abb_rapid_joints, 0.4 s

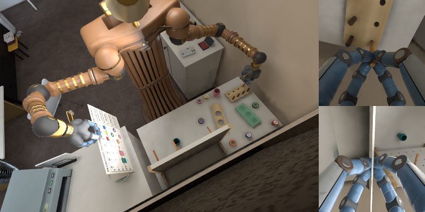R joints 96 104 -60 111 127 -106 -14, 440 -495 1351, 1 21 -98, 75 65 15, 3, tips 0 -11 178, 12 0 178, 0 12 178, -11 0 178. L joints 101 62 -90 107 63 -98 60, 457 648 879, 0 0 -100, -55 -84 0, 8, tips 0 14 179, 12 0 179, 0 -14 179, -15 0 179. Torso joints 354. Base. Camera 854 -187 2141, -43 7 -90, 48 86 -17
T_ROB_R: MoveAbsJ [95.6,103.9,-59.9,110.6,126.6,-105.9,-14.3], vmax, fine, tool0;
T_ROB_R: g_MoveTo 2.6;
T_ROB_R: Set_thumb [0.0,-10.5,178.4];
T_ROB_R: Set_index [12.1,0.4,178.2];
T_ROB_R: Set_middle [0.4,11.6,178.5];
T_ROB_R: Set_ring [-11.1,-0.3,178.2];
T_ROB_L: MoveAbsJ [101.4,62.1,-89.7,107.1,63.0,-98.2,60.4], vmax, fine, tool0;
T_ROB_L: g_MoveTo 7.9;
T_ROB_L: Set_thumb [0.0,13.5,178.6];
T_ROB_L: Set_index [12.5,0.0,178.8];
T_ROB_L: Set_middle [-0.4,-14.0,178.8];
T_ROB_L: Set_ring [-14.9,-0.1,178.5];
Set_torso [353.7];
Set_base [0.0,0.0,0.0];

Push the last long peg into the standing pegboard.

T_ROB_R: MoveAbsJ [95.6,103.9,-59.8,110.6,126.7,-105.9,-14.3], vmax, fine, tool0;
T_ROB_R: g_MoveTo 0.0;
T_ROB_R: Set_thumb [0.0,8.3,166.4];
T_ROB_R: Set_index [-5.9,-10.7,166.2];
T_ROB_R: Set_middle [-9.6,-6.4,166.5];
T_ROB_R: Set_ring [8.0,5.7,166.1];
T_ROB_L: MoveAbsJ [100.7,63.6,-86.6,108.8,65.6,-101.1,61.6], vmax, fine, tool0;
T_ROB_L: g_MoveTo 0.0;
T_ROB_L: Set_thumb [0.0,9.6,176.8];
T_ROB_L: Set_index [6.4,-0.1,175.4];
T_ROB_L: Set_middle [-0.3,-7.7,175.5];
T_ROB_L: Set_ring [-8.5,-0.3,175.0];
